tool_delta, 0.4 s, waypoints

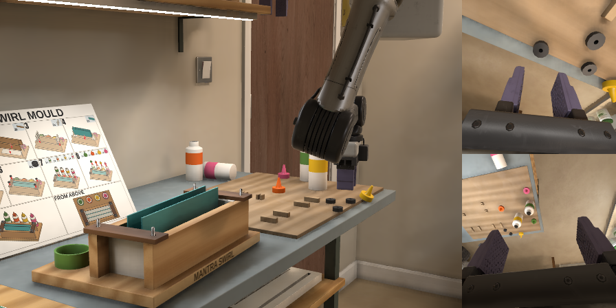R 134 -128 1981, 0 100 0, 52 0 85, 94. L 278 307 1446, 0 100 -1, 30 1 95, 39. Base. Camera 388, 0 16 99, 100 0 0

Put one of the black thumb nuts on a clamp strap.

R500500500 L519499558499500500500 B500500500
